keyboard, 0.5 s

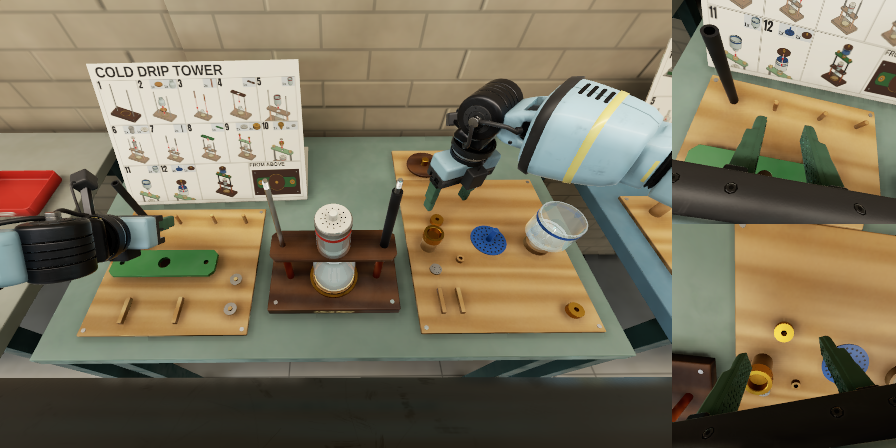R 229 484 403, -1 100 0, 94 1 35, 73. L -343 474 336, -1 71 70, 100 0 1, 37. Base. Head 0 55. Camera 570, 0 82 57, 100 0 0

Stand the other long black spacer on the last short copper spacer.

L> a76 f6 w15
